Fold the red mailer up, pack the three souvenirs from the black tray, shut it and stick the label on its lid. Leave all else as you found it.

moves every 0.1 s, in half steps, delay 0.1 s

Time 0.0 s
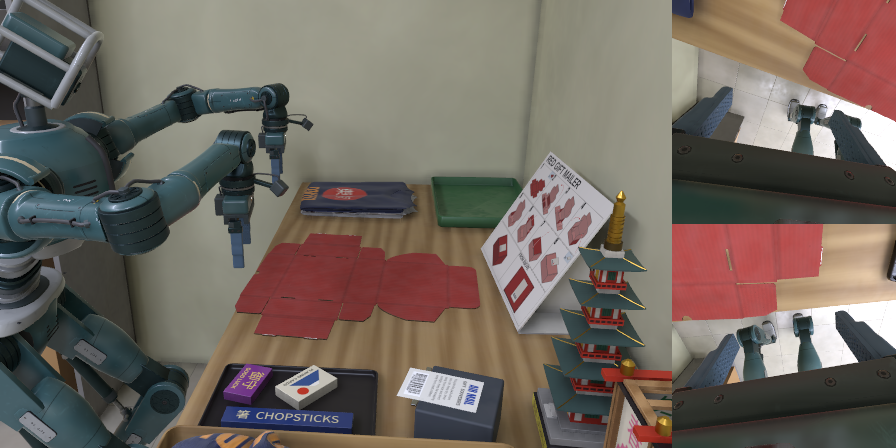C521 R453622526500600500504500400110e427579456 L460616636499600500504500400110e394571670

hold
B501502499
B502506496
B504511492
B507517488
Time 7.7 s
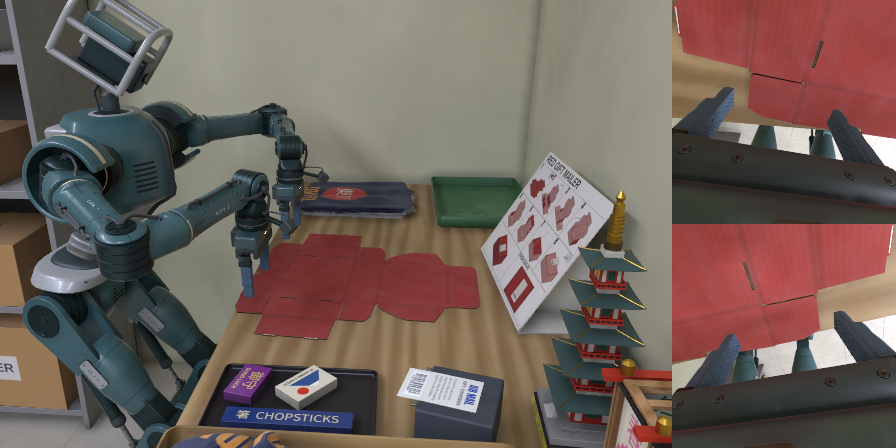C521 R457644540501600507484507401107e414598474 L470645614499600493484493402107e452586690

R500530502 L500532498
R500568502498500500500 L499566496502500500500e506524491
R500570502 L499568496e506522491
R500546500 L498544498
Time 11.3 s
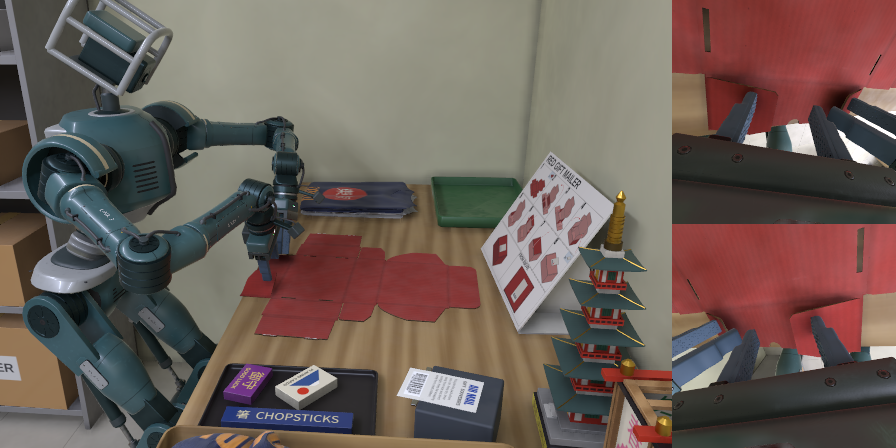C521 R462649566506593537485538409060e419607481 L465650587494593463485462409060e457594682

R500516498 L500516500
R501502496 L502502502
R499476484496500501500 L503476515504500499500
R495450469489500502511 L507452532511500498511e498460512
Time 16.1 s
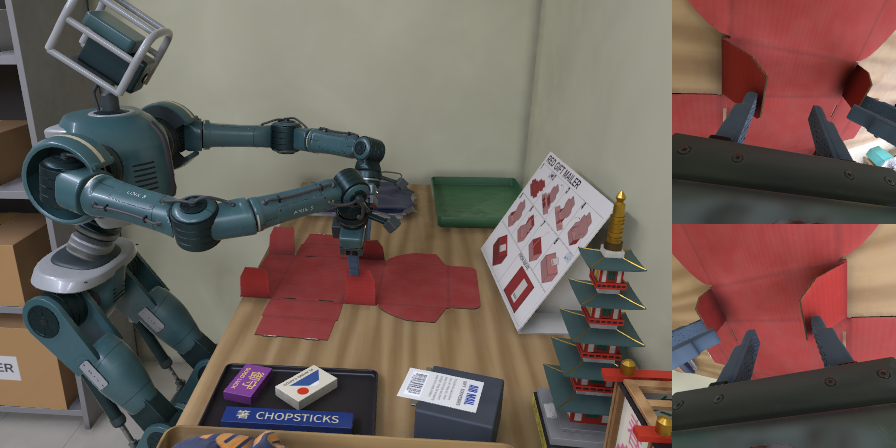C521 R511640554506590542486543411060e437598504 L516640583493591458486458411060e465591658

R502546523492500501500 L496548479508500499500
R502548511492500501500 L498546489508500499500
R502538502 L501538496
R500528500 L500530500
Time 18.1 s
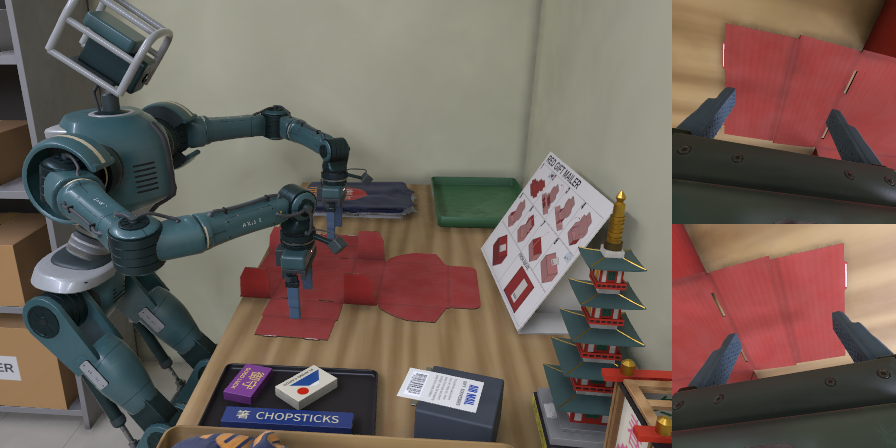C521 R481648521501600506485507401104e418597478 L497649624499600493485493401104e455587686

R490548474 L499546526
R497534491 L501534508502500500500
R500518500 L500518502
hold
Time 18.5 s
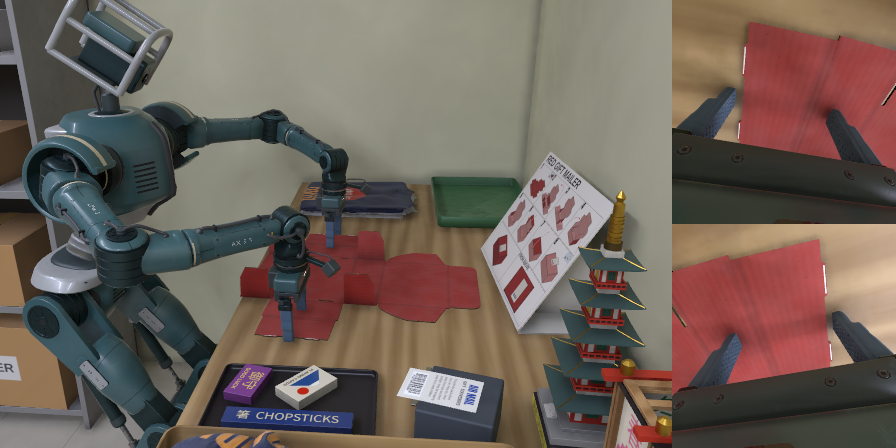C521 R479656516501600506485507401104e413601474 L497657629499600494484494401104e452591691

hold
R503506507 L498506489
R504504513 L497504481
R505502517502500500500 L498502477
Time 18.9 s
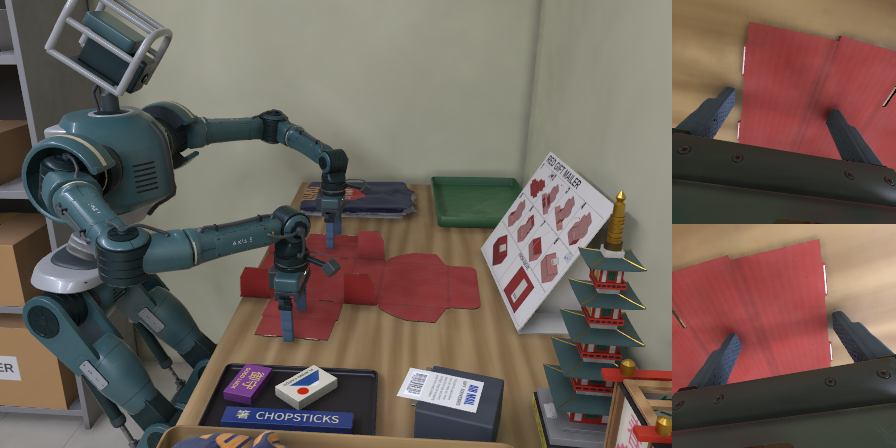C521 R479657517501600505484505401104e414601475 L497657628500600496485496401105e453591690

R505500515 L497502481
R502498511 L498498487
R502494511 L498494487
R502486511 L498488487494500501500
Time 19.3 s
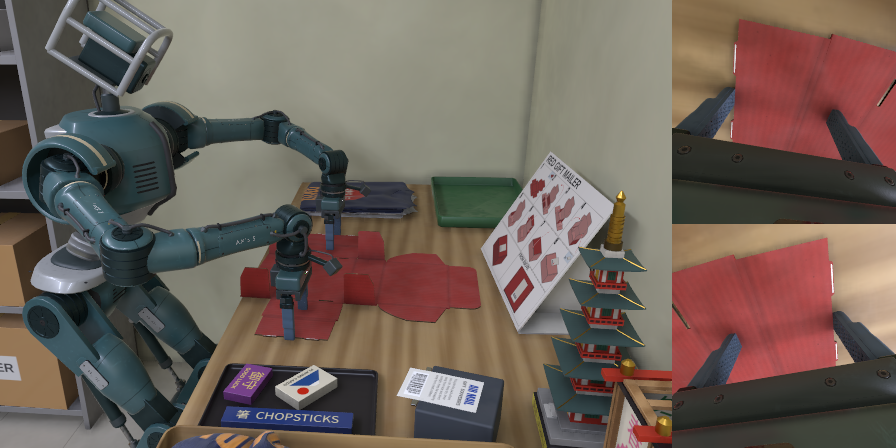C521 R479657518500600504484504401105e415601476 L497657626499600496485496401105e453591689

R504478513506498499500 L498480487
R503472517509498497500 L497472483492502501500
R502468521509500497500 L496466479492502501500
R503464527511500498500 L497462473489500502500e500482502
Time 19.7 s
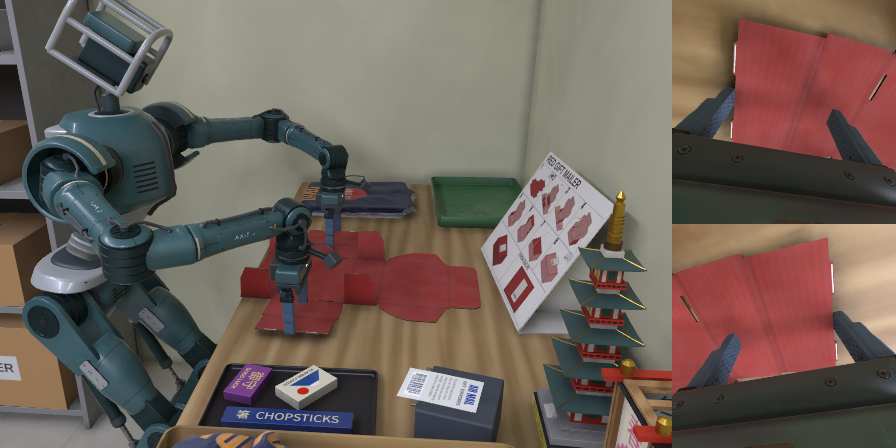C521 R480652518501600506485506401105e415600475 L497653626499600494485494401106e453590689

R505462529514500498486e504486501 L495462471486500502486
R505464529521498496500 L495464471479502502500
R505466529527498495474 L495466471471502505475
R506472534536498494500 L494474466464502508500
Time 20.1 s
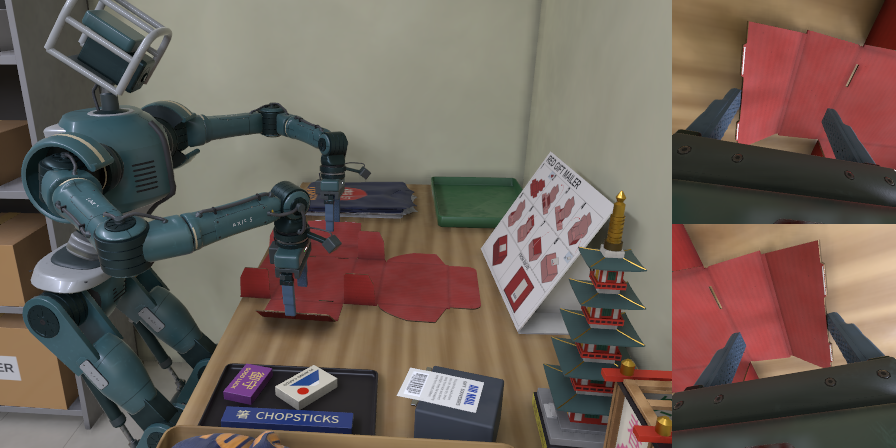C521 R480643520503599513484514402090e415597474 L497644624499599487485487402089e452586690

R506480534541498495478 L494482464458502507479
R507492532544498494500 L494492466456502508500
R507502530544500494480 L495502469456502508481
R506510523541500495500 L496512475460500509500
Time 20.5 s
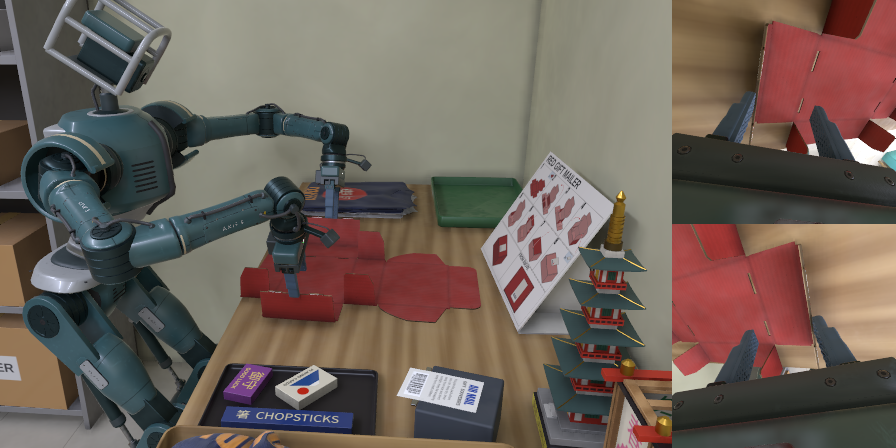C521 R480637525506593535486536408063e411598472 L496638619495593465486464408064e449588695

R505516515533500496483 L497518483466500506483
R502522500504500501500 L500526500496500501500
R500524488475500504487 L502528513527500497487
R499528482458500507500 L502532521543500495500
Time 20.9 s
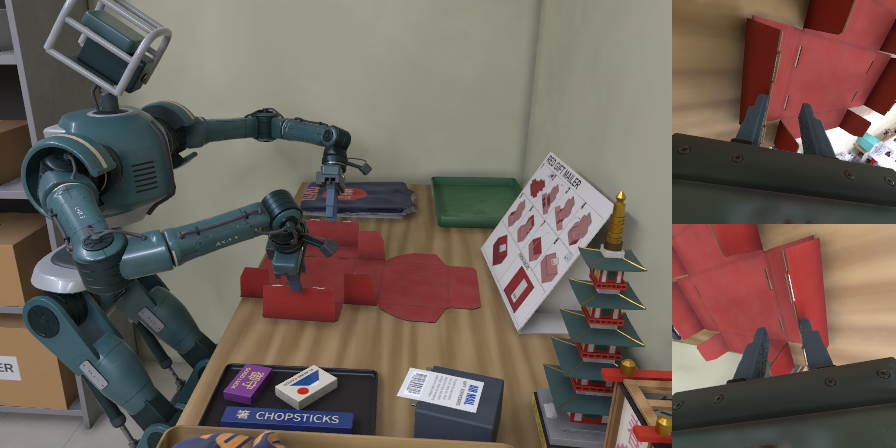C521 R481637527508587549487549414031e408602470 L495638617493587451486450414030e446592698

R498526477454500508487 L502528521546500494488
R498528475454500508500e529476517 L504530523548500494500
R498526477458500507487 L502528523543500495488
R500526486471500505500 L502528514529500499500
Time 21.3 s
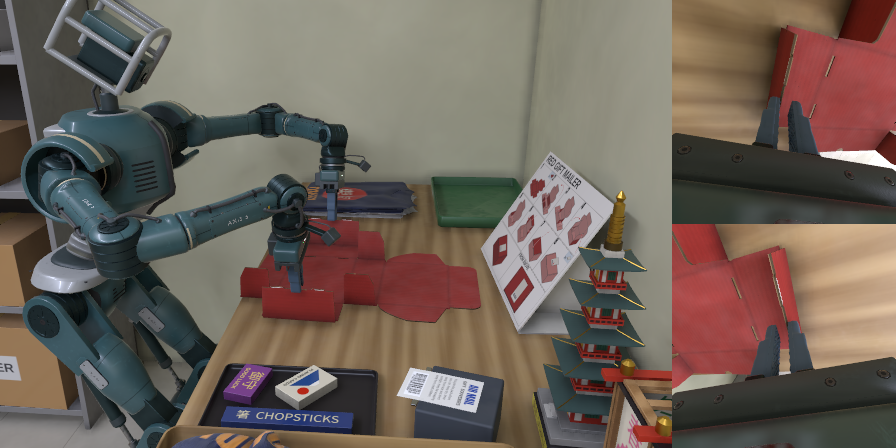C521 R480639522504598519485519403007e413597473 L496640622498598481485481403007e451587692

hold
L500526502
hold
hold
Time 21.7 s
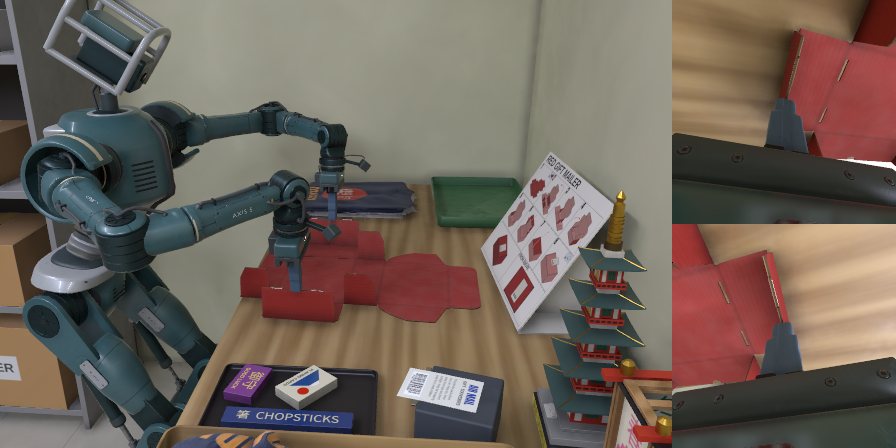C521 R480639521503599511485511402000e416595475 L496640623499599489484489402000e453586690

hold
R502522500500500502512 L500524498502500502512
hold
hold
R502522502
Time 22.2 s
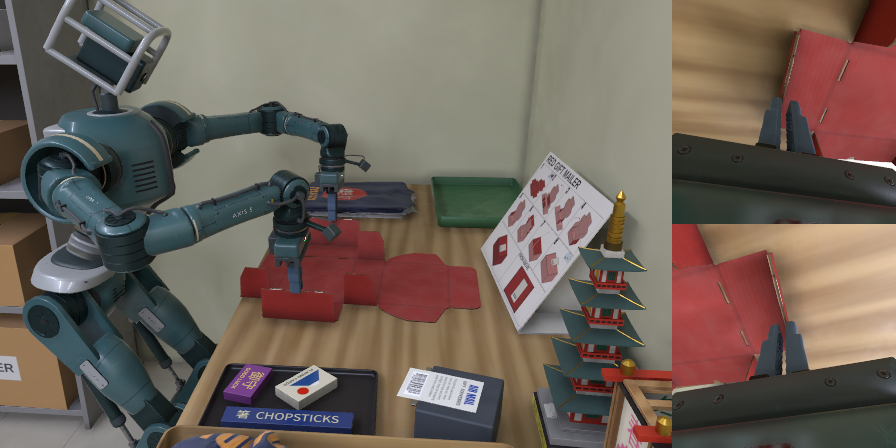C521 R480639521503599510485511402011e416595475 L497640623499599489484489402012e453586690

hold
hold
R501522504500500502488 L499524496500500502488
hold
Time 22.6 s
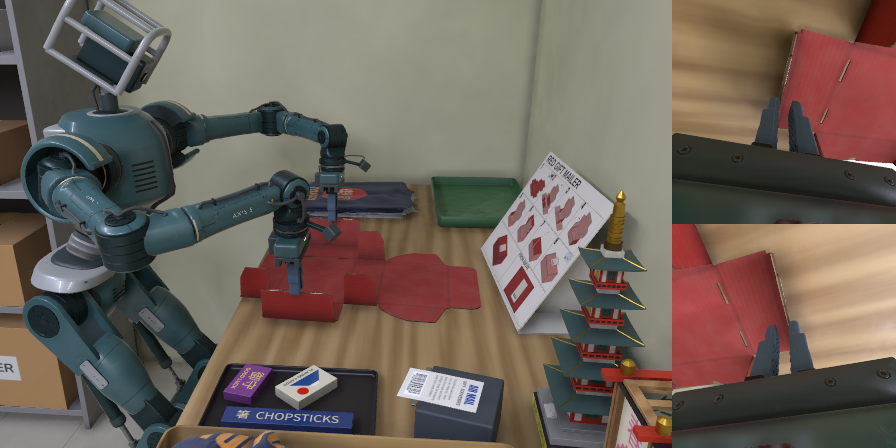C521 R480640520503599510485510402011e416595475 L497640624499599490484490402012e453585690

hold
R502522502502500502500
hold
hold
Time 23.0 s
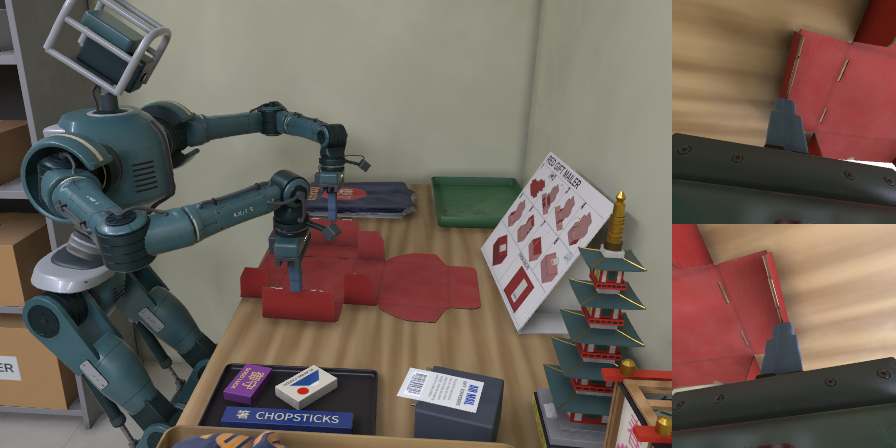C521 R480639521503599510485510402000e416594475 L496640623499599489484489402000e453585690

R501502494504500501514 L499504506497500504514
R498484487512500500527 L502486514491500505527e484490520
R497478473529500497500 L503480527473500505500
R493480460544500494528 L505480540456500506529
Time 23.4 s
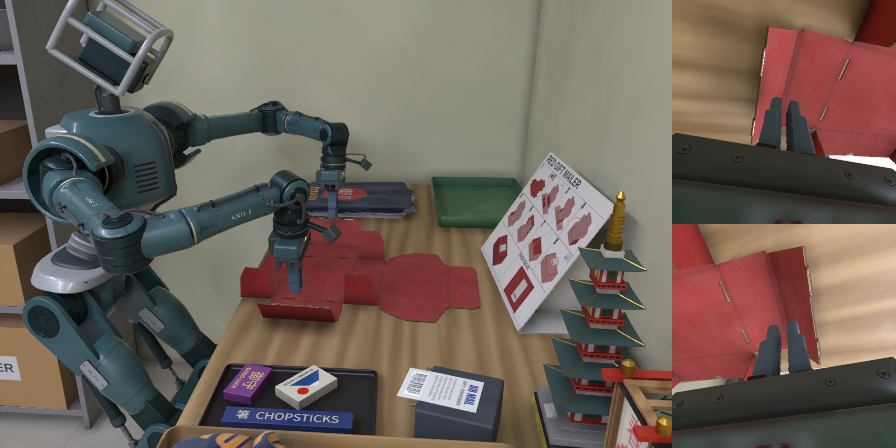C521 R480638519502599517485517403014e414595474 L497638625497599484485484403012e452585692

R492494454552500491500 L506496546448500509500
R495506457554500491518 L507506542446500509519
R495514460554500491500 L506514538444500508500
R496518467548502492500 L506518534448500507500
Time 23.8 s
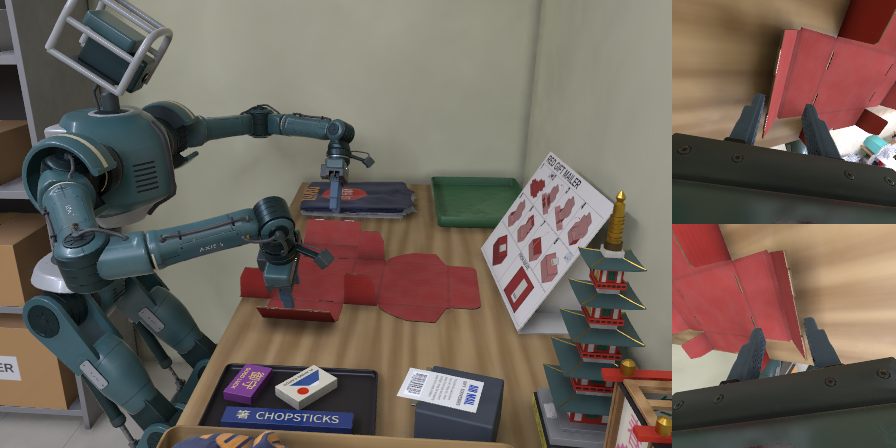C521 R478637510507585553487553416045e402599466 L498638634491585448487447416045e441590703

R498514477531502495500 L504514521469500503500
L503506507490500500500
L500500500
hold
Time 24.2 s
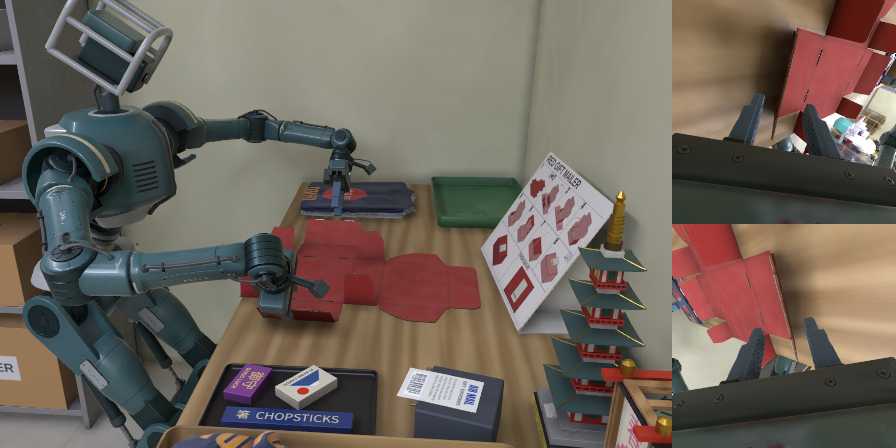C521 R478639506510573568488568428045e397604465 L499639638490573432489432428045e437594707

hold
hold
R502516513500500498491 L498516486498500500492
R502530525502500498483 L497530473496500501484
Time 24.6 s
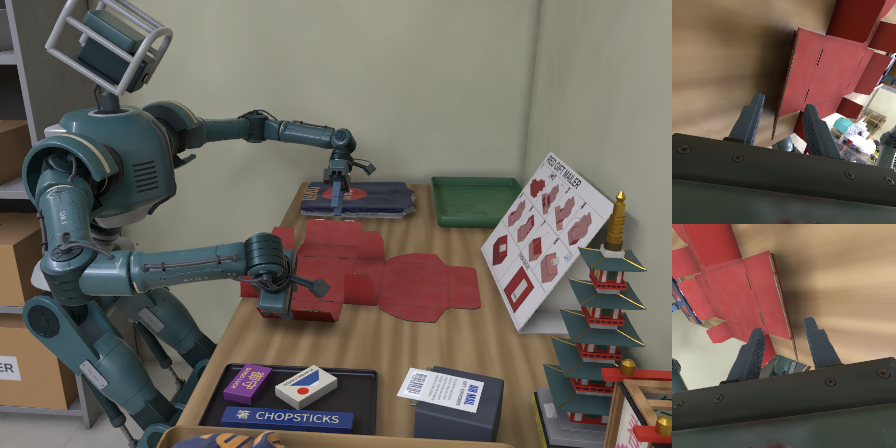C521 R478639506510573567488568428045e397604465 L499640638490573433489432428045e436594707

R503538531 L495536469
R503534529502500500500e505510505 L495532471498500500500
R501522518e504504503 L497522481498500500500
L499508494
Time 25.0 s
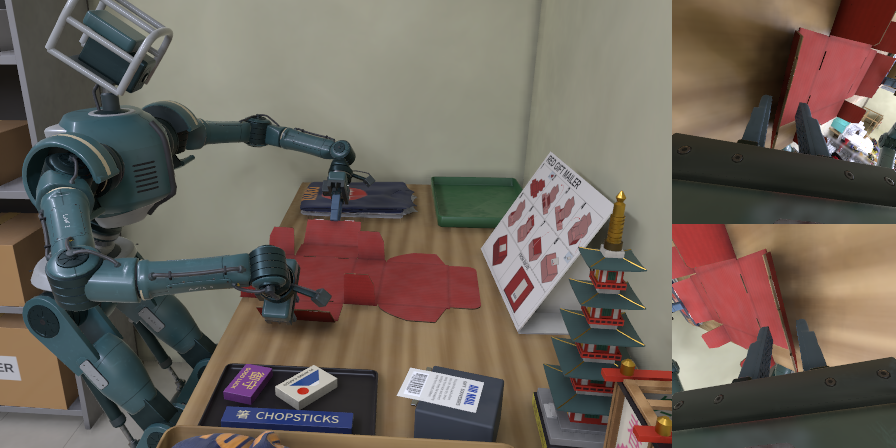C521 R478646512510572569489569429028e397606466 L498647632489572431489430429029e438597705

hold
R500500500500500500472 L500500500500500500471
L500500500
hold
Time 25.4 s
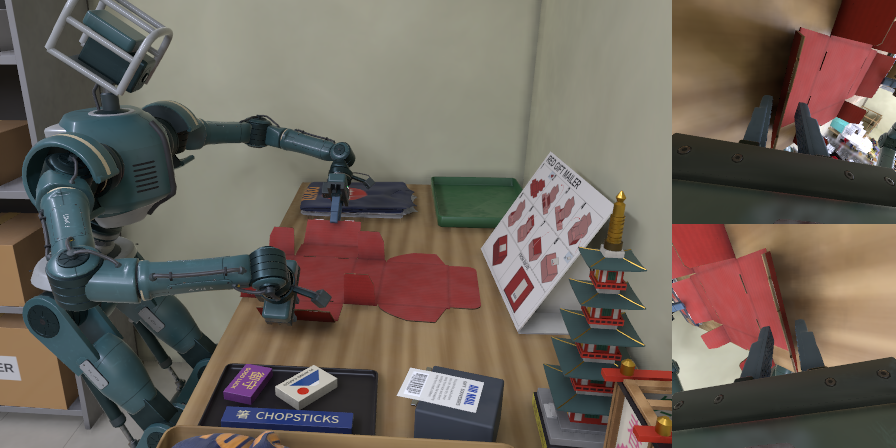C521 R478646513511572569489570429021e397607466 L498647631489571431489430430023e438597705

hold
hold
hold
hold
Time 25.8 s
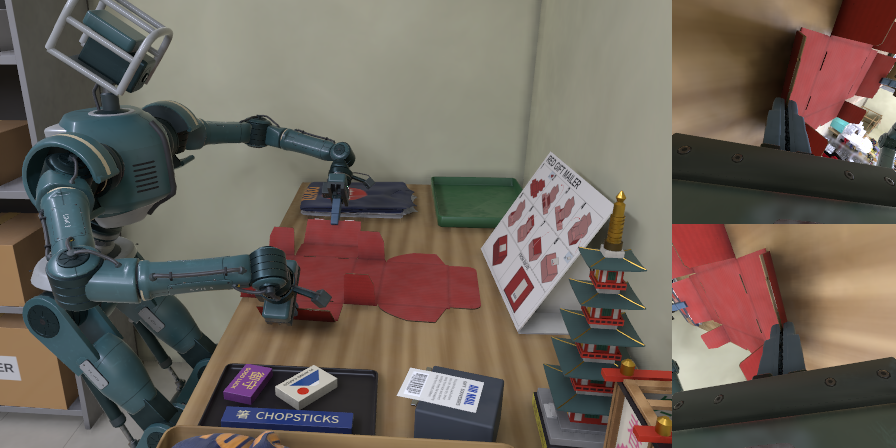C521 R478646513510572569489569429002e398607466 L498647631489571431489430429002e438597705

hold
R503482509486500502500 L498482489514500498500
R503462517473500505500 L497462481529500495500
R504452523468500507500 L496452477534500494500e523458486
R503456527469500505500 L496456475531500495500
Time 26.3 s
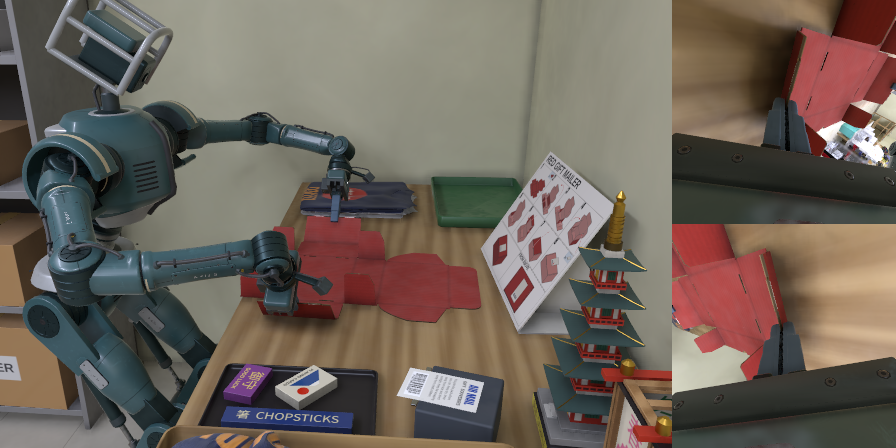C521 R479643514509579560488561421002e400603466 L497643630490579440488439422002e440594704

R504458533469500505500 L495458469531500495500
R507458540469500505500 L492458462531500495500
R506462544471500505500e548462527 L493462458529502495500
R506466544473500505500 L494468456529502495500
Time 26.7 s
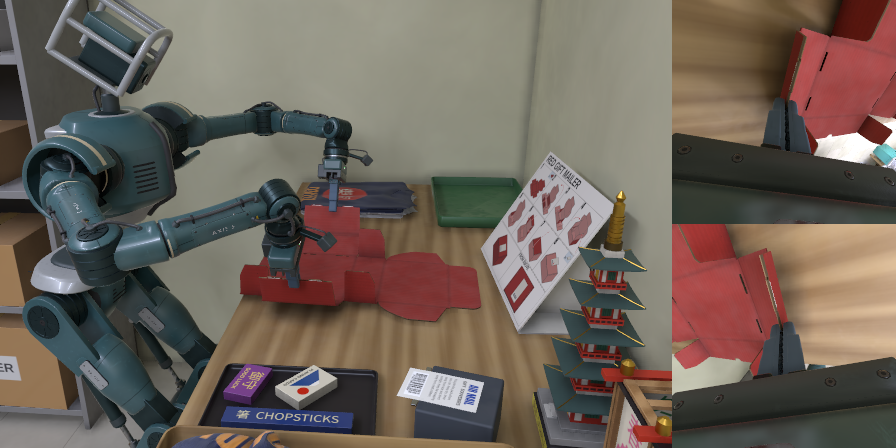C521 R480634519506593537486537408002e408597469 L497634625494593463486462408002e446586698

R506468546471500505500 L492470454531500495500
R508474548468500507500 L492472454531500495500
R507478552468500507500 L493476450533502496500
R509482554468500507500 L491482448534502494500
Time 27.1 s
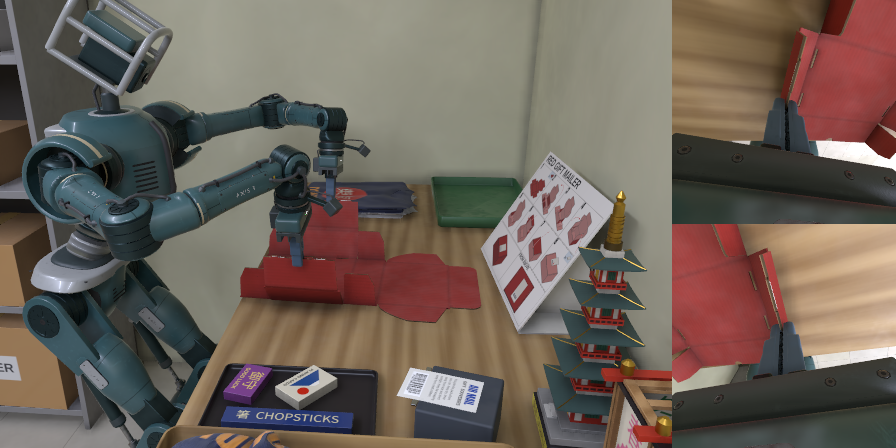C521 R481627528503599514485514402002e419589478 L495628616498599486485486402002e455579686

R509486554468500507500e557462571 L491486446531500495500
R507488550471502505512e547452567 L493488450529502495512
R502492523489502502500e519470530 L496492477513502498500
R499492496506500499525e494492491 L499492504494500501523
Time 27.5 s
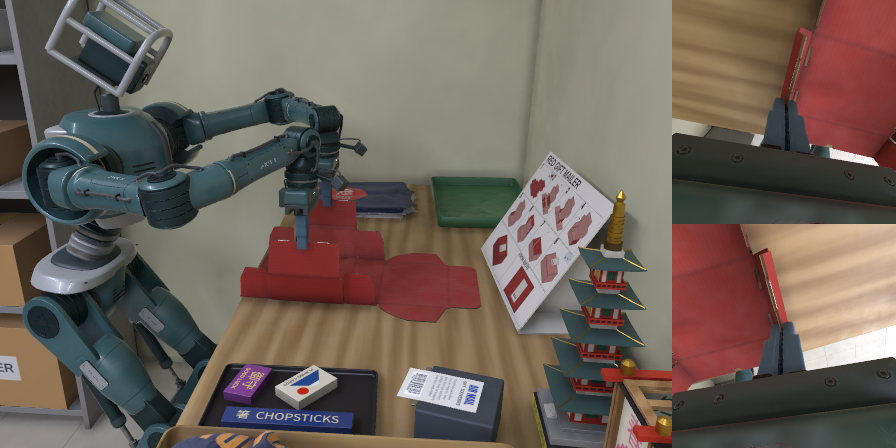C521 R482623538499599488485488402003e431580491 L494624606502599511485511402004e462572668

R496482487512498500500e485498479 L503480515487500502500
R499470494510494500520 L506470509489502502509
R501482504508476499500 L516480501494500501500
R503502515506456501518 L526498492495500503500
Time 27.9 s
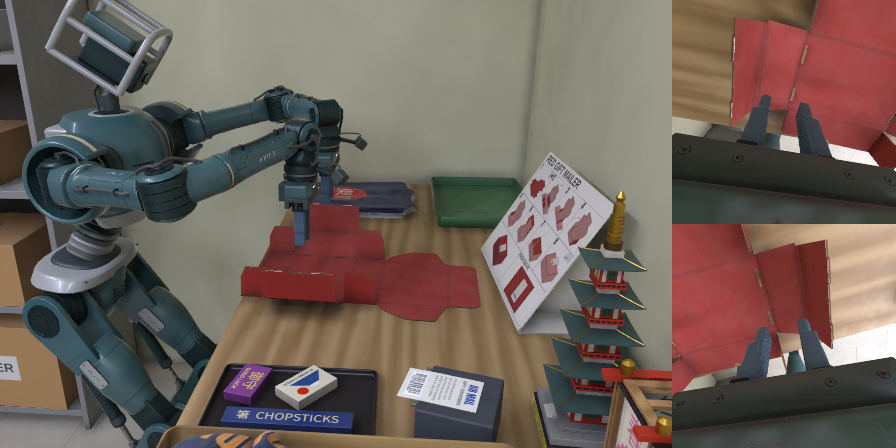C521 R482619537499600494487493401036e429578489 L494620607501600506484506401031e461572671

R506518523502442502500 L535516486497500504500
R509528530502432502518 L541524485497500504500
R506530534502428500500 L542526483
R507530532502428500518e511512516 L544526483498500502503
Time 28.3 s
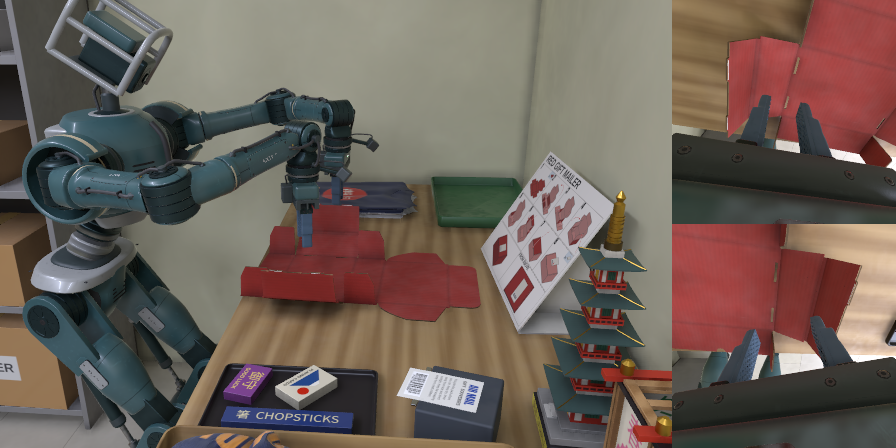C521 R483622542500600496527496404063e431581491 L501622604498600504484503401031e462573666

R507530532502428500500e509506516 L544526483499500504500
R507532532502426500518 L544526483499500504500e508510455
R505532531502426500500 L542526483497500504500
R505530531502428500518 L542522483
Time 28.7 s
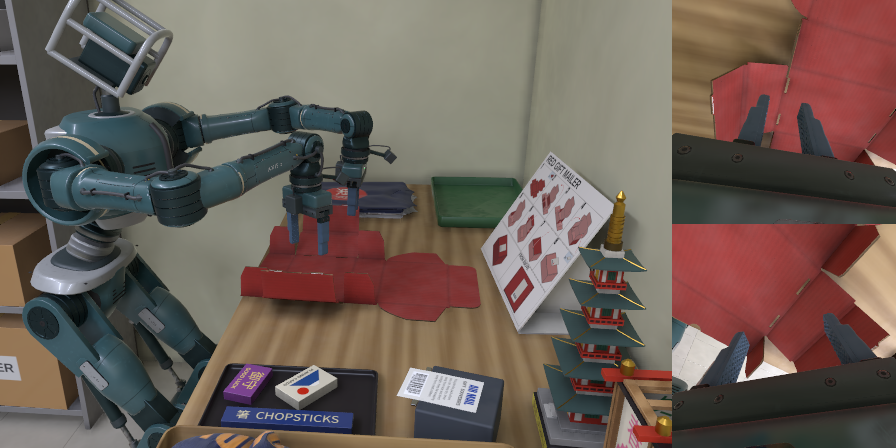C521 R485629549501600498573498432090e433583495 L511628601495600503484502401034e465577657

R505532531502428502500 L542528483498500502500
R507528530502432502500 L542524483500500502500
R503518519502456500500 L526516490500500502500
R501506506
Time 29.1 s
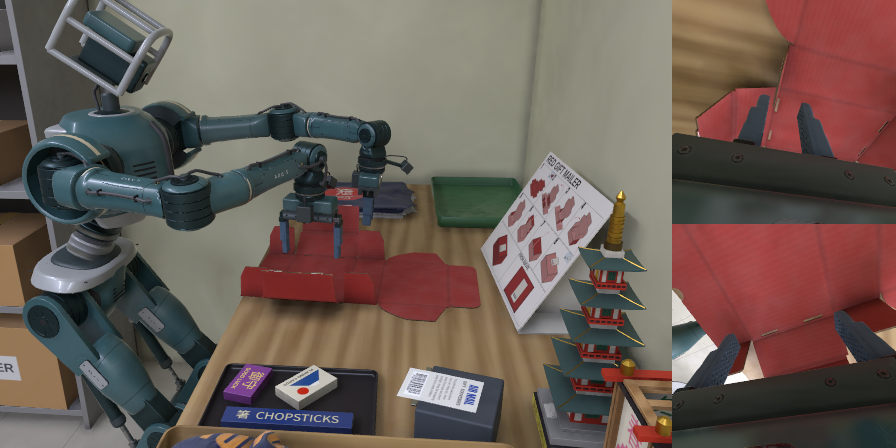C521 R486635556500600500598500478108e436587500 L520633597493600501484500401034e466580645

hold
hold
R502528500 L500514502
R502556502 L497530504500500500497
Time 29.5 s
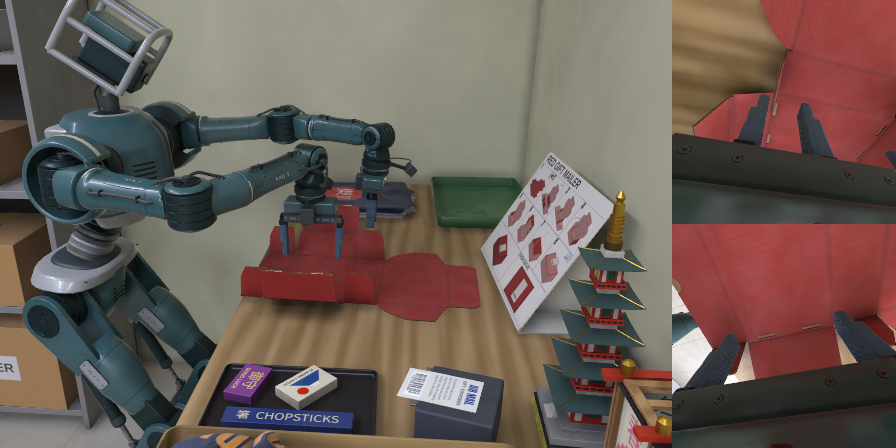C521 R486636556500600500599500485108e436587500 L521633597493600501484500401034e466581643

R501570504 L499538506
R501564504 L499534506500500500495
R500554502 L497528504
R500544502 L498526502500500500495
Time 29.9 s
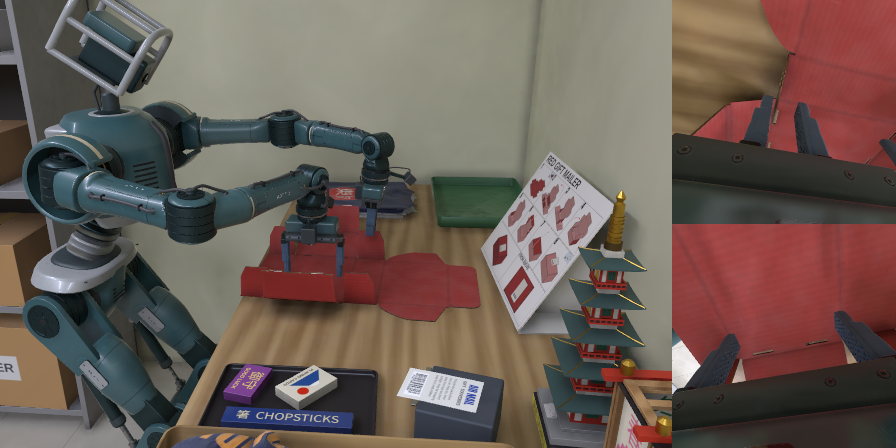C521 R486649557500600500599500485108e436594501 L520640598493600501484500401026e466584645

R502534500 L500522502
R500528500 L500520502500500500480
R500518500
hold
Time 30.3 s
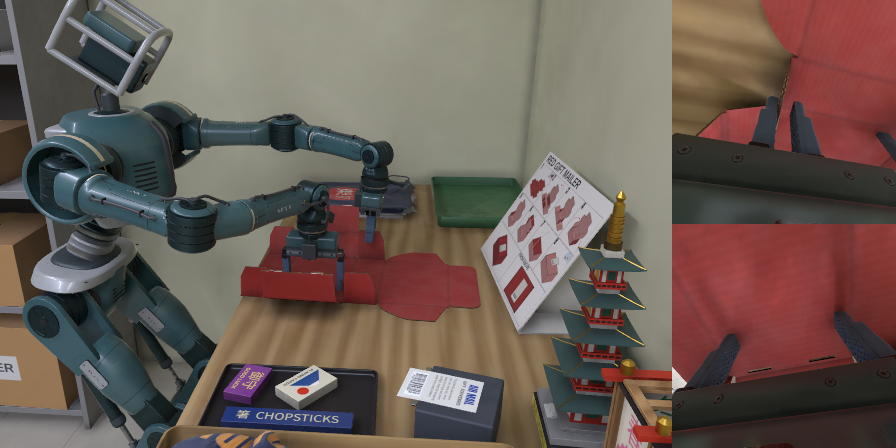C521 R486657557500600500599500485108e436598501 L520645598493600501484500401012e466587645

L500500498
L500500498501500496500
L494496497503500482500e498484536
L488494498504498466500
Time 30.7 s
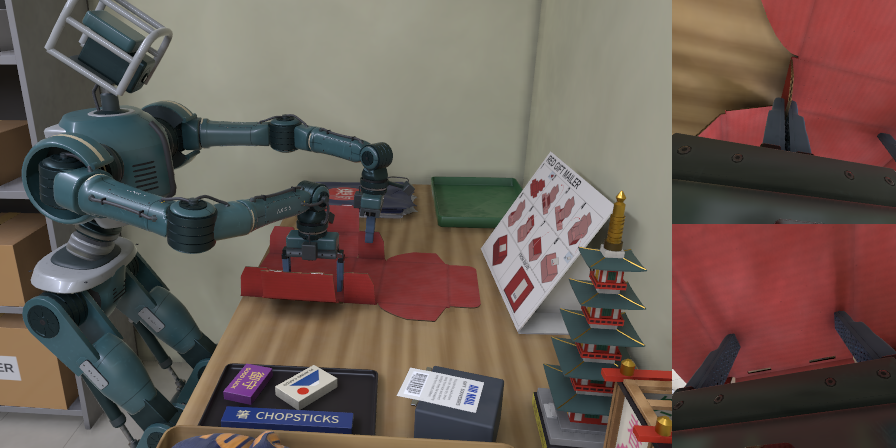C521 R486657557500600500599500485108e436598501 L520645598494600502484501401002e466587646

L482494497503498458500
L482494497503498458500
L482496497505496458500e491476539
L480498497503496458500
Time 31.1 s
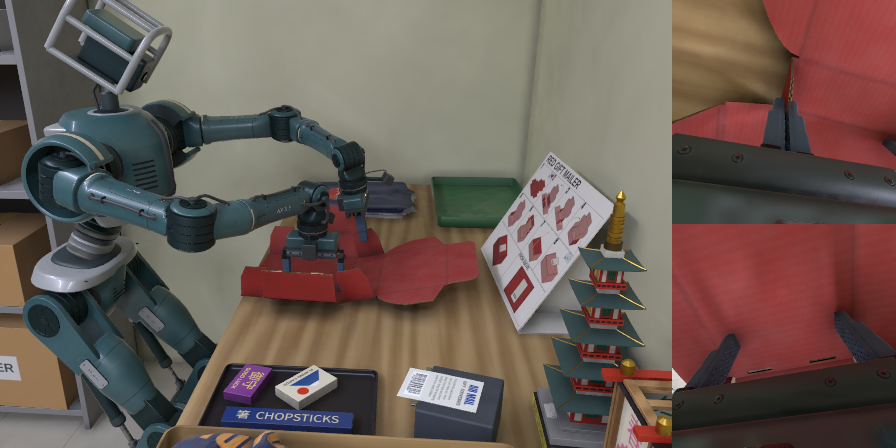C521 R487657557500600500599500484108e436598502 L516644598522597505487508401002e465582658

L480500497504496456500
L482500497504494456500
L482502499501494458500
R498510500 L482504501499496459500
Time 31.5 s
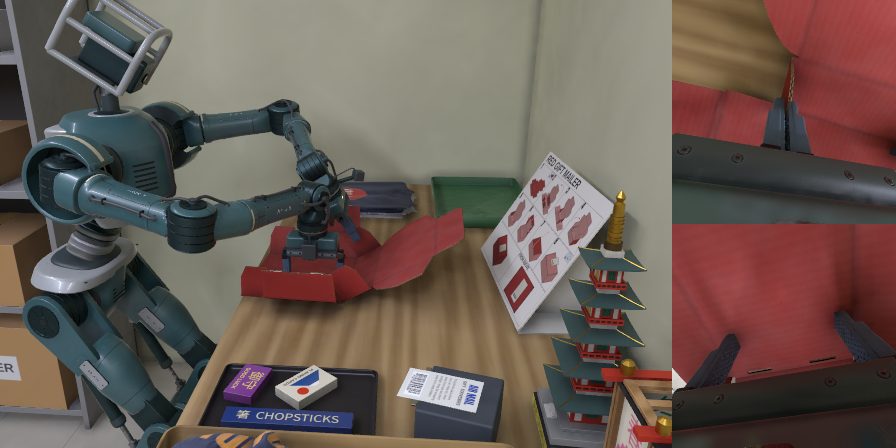C521 R487657557500600500599500484108e436598502 L512643597552585510495515401002e464579662

L483506503495498459500
L483508503494500456500e502512500
L483508503494500456500
L486510502495500460500
